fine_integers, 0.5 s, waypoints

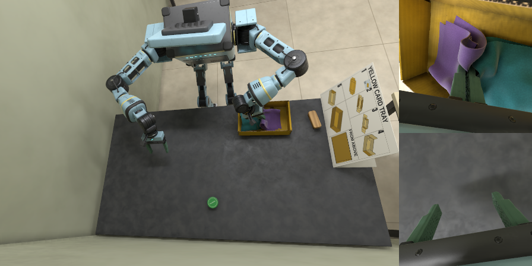R 660 -261 915, 48 1 -88, 1 -100 -1, 84. L 468 311 841, 2 55 -83, -3 -83 -56, 3. Base. Camera 1005 218 2036, -36 -20 -91, -2 98 -21
66021,-26099,91494,-30350,-63,-7725,8442,46780,31079,84096,-25527,452,-194,332,0,0,0

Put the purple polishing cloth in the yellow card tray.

65984,-26124,91557,-30351,-62,-7723,8442,46934,33083,82896,-24435,450,-165,502,-3,17,0
